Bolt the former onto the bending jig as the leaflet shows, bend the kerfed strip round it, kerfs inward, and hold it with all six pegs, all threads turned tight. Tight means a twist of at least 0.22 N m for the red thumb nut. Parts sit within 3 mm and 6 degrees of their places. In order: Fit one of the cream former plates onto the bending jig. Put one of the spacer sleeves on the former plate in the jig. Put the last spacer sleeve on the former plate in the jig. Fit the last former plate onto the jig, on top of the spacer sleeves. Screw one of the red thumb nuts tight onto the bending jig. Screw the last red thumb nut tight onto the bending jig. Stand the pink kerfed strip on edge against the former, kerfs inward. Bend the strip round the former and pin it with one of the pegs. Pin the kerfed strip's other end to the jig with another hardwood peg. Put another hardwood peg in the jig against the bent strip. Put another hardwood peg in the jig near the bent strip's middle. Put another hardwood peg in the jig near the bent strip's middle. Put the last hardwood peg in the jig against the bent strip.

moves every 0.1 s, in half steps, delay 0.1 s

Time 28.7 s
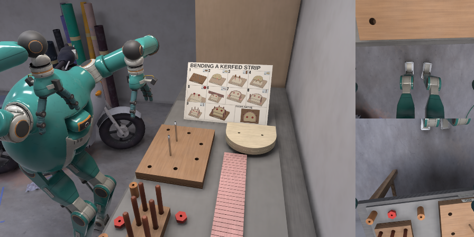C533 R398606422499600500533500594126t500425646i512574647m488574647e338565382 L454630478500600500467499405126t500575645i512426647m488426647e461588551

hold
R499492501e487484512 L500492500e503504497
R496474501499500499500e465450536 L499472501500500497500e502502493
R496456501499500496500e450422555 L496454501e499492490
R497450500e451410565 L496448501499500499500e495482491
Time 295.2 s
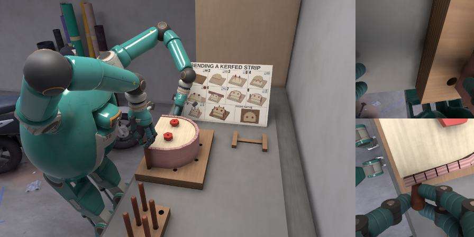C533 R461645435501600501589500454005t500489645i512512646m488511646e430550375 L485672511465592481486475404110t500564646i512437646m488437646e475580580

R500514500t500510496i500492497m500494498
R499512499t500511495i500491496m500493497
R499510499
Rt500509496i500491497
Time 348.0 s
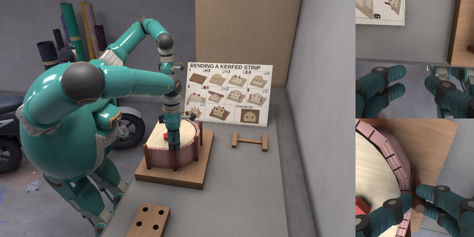C533 R488648433498600497513497401004t500490645i512510646m488514646e443560382 L481638530499600501476501403021t500520646i512482647m488482647e451575598

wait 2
R501502499t500504499i500498500m500496499
R501502499499502501500t500499500i500499500m500499500
Rt500499500i500502500m500502500
R500500500500500500500t500497500i500503500m500503500
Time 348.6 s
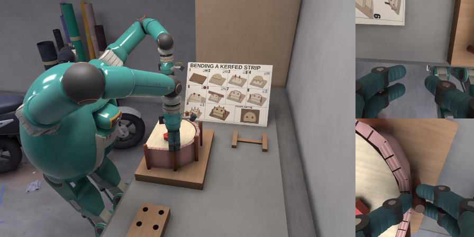C533 R488648433498600496512497401005t500489645i512510646m488514646e444560382 L481638530499600501476501403021t500520646i512482647m488482647e451575598

R500484500t500497500i500505500m500504500
R500466500500496500500t500493500i500507500m500506500
R496462501500486500500m500504500e483480497
R490468501500472500500m500501500
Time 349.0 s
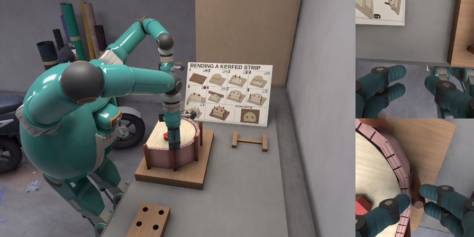C533 R488645433498600496513496401014t500485645i512514646m488519646e443559381 L481638530499600501476501403021t500520646i512482647m488482647e451575598

R486478500500460500500t500498500m500498500
R484490501501454501500 L500500497
R483496500501446501500 L498500483500506500500
R480498499501440501500 L495498466500510500500
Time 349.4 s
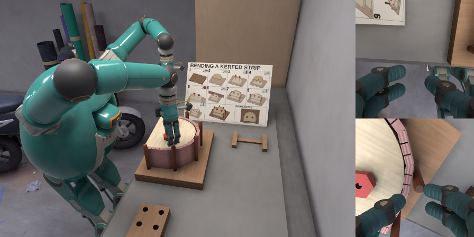C533 R485640433499600496540497408020t500481645i512518646m488519646e440558379 L481638530499600501476501403021t500520646i512482647m488482647e451574598

R480498499501436501500e489502483 L494498459500512500500
R479498501501436501500 L496498457500514500500
R479498501503436500500 L494498459500514500500
R479500501501436501500 L494498459500514500500
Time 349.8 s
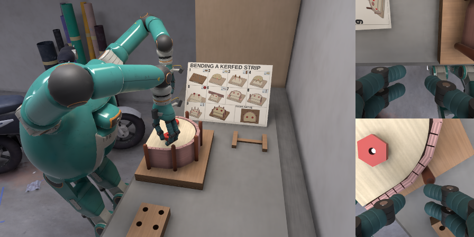C533 R481639433500600497577498437020t500481646i512518646m488518646e438559376 L480637521500600501467501405021t500520646i512482647m488482647e458570592

R480498499500438500500 L496498457500512500500
R479498501500438500500e490502487 L496498457499512501500
R479498501501436501500 L494498459497514500500
R479498501501436501500 L494498459499514499500
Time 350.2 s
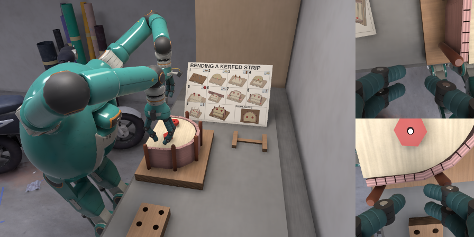C533 R476639433502600498598498480020t500481646i512518646m488518646e437561372 L479637512499600501458501409021t500520646i512482647m488482647e464566584

R479498501501436501500 L494498459500514500500e522480460
R480498499501436501500 L496498457500512500500e521480458
R480498499500436503500 L495498460500512500500e519484462
R479498501499438501500 L495500466499510501500
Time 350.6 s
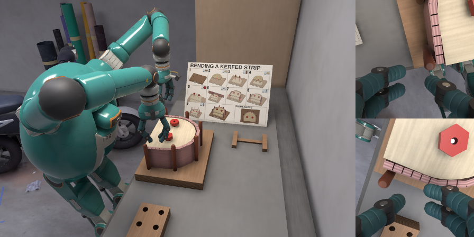C533 R472638433502600500596499529020t500481646i512518646m488518646e435563368 L478637503500600501449501414021t500520646i512482647m488482647e469562575

R479498501500438500500 L498500480499506501500
R480500499501436501500e493506490
R479498501500436503500
R479496501500438503500
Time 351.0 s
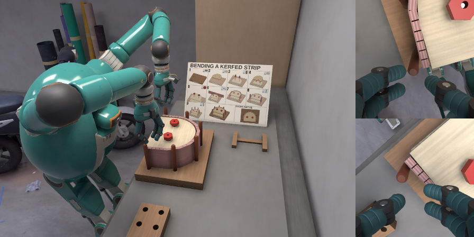C533 R467638433501600500571499570020t500481646i512518646m488518646e434565366 L477637498499600501445500417021t500520646i512482647m488482647e472561570

R482498501501442501500
R484500501500450500500
R489500500499462501500
R492498500499474501500
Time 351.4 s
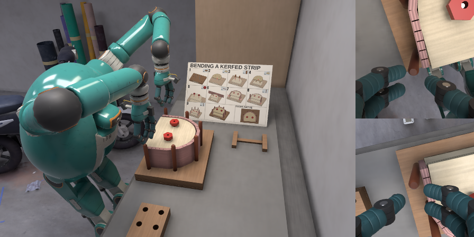C533 R463637433500600500535499594020t500481646i512518646m488518646e434567364 L477636498499600501445500417021t500520646i512482647m488482647e472561571

R496498501500486500500
hold
hold
R500504500t500504500i500497500m500496500 L500502500t500496500i500504500m500504500
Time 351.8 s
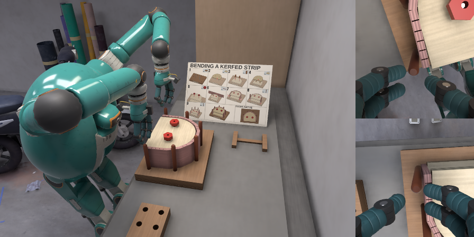C533 R462637433500600500523500597020t500481646i512518646m488518646e434567364 L477636498499600501445500417021t500520646i512482647m488482647e472561571

R500508500t500505500i500496500m500495500 L500506500t500495500i500505500m500505500
R500512500t500505500m500495500 L500510500t500495500i500505500m500505500
R500512500t500505500i500496500m500495500 L499512499t500495500i500505500m500505500
R499512499t500504500i500496500m500495500e500500500 L499512499500500497500t500499500i500501500m500501500
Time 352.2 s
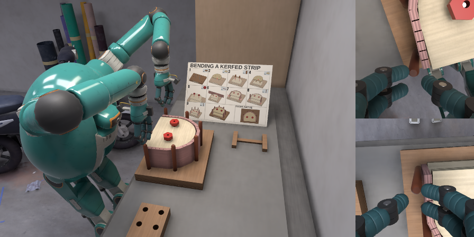C533 R462639433500600500523500597012t500485645i512515646m488514647e434568364 L477638498499600501445500417012t500515646i512486647m488486647e472562571

R499510499t500503500i500496500e500500500 L499510501t500494498i500505498m500504498
R500510500t500502499i500499500m500499499e501502499 L499510501t500497500i500502500m500502500
R500512500t500505498i500497499m500496499e503504500 L500512500t500496499i500503499m500503499
R500510500t500501500i500500501m500499500e503504500 L499512499t500493497i500506498m500506498
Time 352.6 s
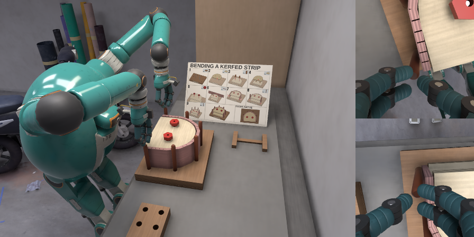C533 R462641433500600500523500597004t500489645i512511646m488510646e435569364 L477640498501600501445501417003t500510645i512490646m488490646e473562570

R500510500503500500500t500503499i500498499m500497499e500506497 L499510499t500499500i500501500m500501500
R500508503t500498501i500499501m500501501 L499506496t500503501i500498501m500499501
R500506506 L497506494t500504502
R500506508 L497506494
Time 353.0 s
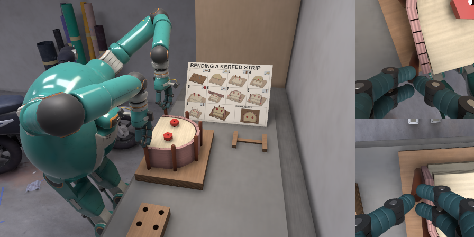C533 R462643433500600501523499597000t500492644i512510646m488508646e435569364 L477642498501600501445501417000t500508644i512492646m488492646e474562569

R500504508t500498501 L497506494m500499501
R500502506
hold
L499500499
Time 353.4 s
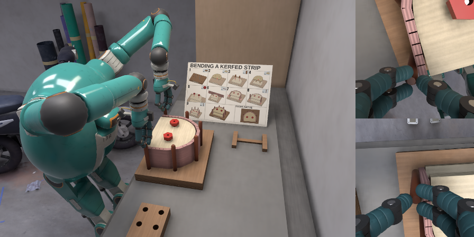C533 R461644435500600501523499597003t500488646i512509647m488509647e436570365 L476643496501600501445501417003t500510645i512490646m488490647e475562568

Rt500501500 Li500501500
R500498500 L500498500t500505500i500496500m500495500
R501484501 L500488500t500513500i500487500m500486499
R506470503t500502499 L500474503t500520500i500478499m500480498
R524470508 L502468514500496500500t500524500i500477500m500477500
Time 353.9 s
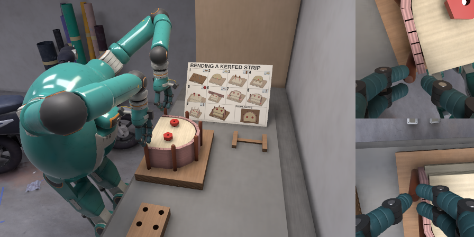C533 R462642435500600501523499597003t500489646i512509647m488509647e436569365 L476641496500600501445501417019t500519645i512482647m488482646e474562568

R546478514499500501500 L503472530500490500500t500517500i500483500m500483501
R572490523500500503500 L508486553500484500500i500491500
R588500529501500504500t500499500e548510548 L512498571500480500500m500496500
R595504531e549510555 L513504584500476500500
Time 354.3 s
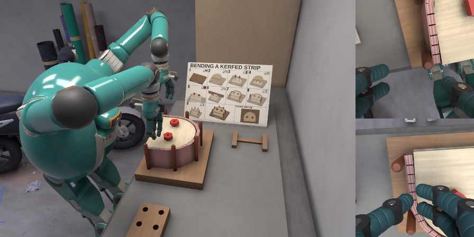C533 R474638439498600502523499597002t500490645i512509647m488509647e440569370 L477636505501600500453501412059t500539645i512463646m488463647e469563576

R597502532500500500500e551514562 L513504587500474500500
R597502532501500501500e549520564 L512504580500476500500
R598502531500500503500e548522571 L509502568501480501500
R600504530500500503500e546526578 L508504553503484500500
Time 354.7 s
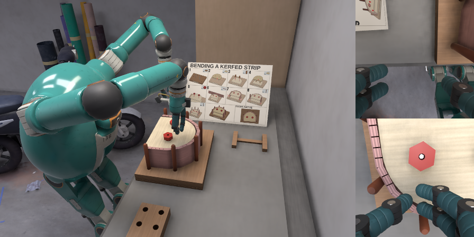C533 R495639447496600502523499597003t500489645i512509647m488509647e451572383 L480637523500600500470500405060t500539645i512462646m488462647e457571592

R597504532e542528582 L509502536501488499500
R584508528500500500500e533528579 L504500518
R569516523501500501500 L500500506
R545534515
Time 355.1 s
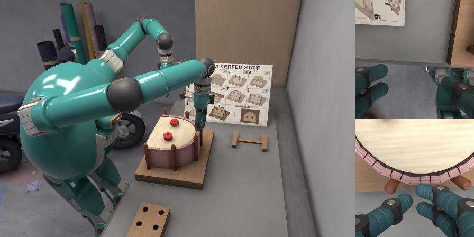C533 R515640453493600502523500597003t500489645i512509647m488509647e461578401 L481637530500600500477500403060t500539645i512462646m488462647e451575598

R522558506
R507564502
R496558501
R487538504
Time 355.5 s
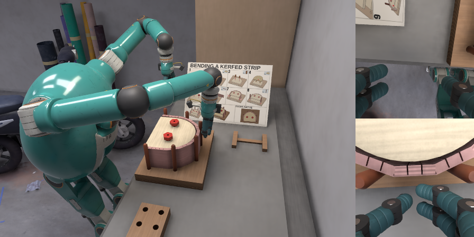C533 R519652455493600502523500597003t500489645i512509647m488509647e464586407 L481638530500600501476501403060t500539645i512462646m488462647e451575598

R483514502
R483502502e495488489
R486500502
R490500504
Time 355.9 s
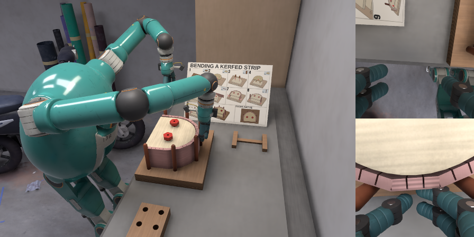C533 R516655455494600502523499597003t500489645i512510647m488509647e464587404 L481637529501600501476501403060t500539645i512462646m488462647e451575598

R493502504i500500499
hold
hold
hold
